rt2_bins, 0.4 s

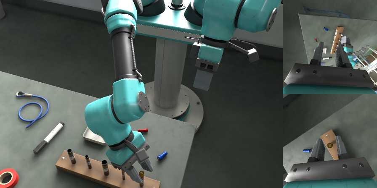R 871 88 111, 27 56 -78, 90 -43 0, 32. L 656 193 276, 41 -4 -91, 91 -6 41, 34. Camera 1173 179 788, -63 -19 -75, -29 96 0

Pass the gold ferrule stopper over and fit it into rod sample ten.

0 127 127 132 128 128 128 158 128 128 128 128 128 128 164
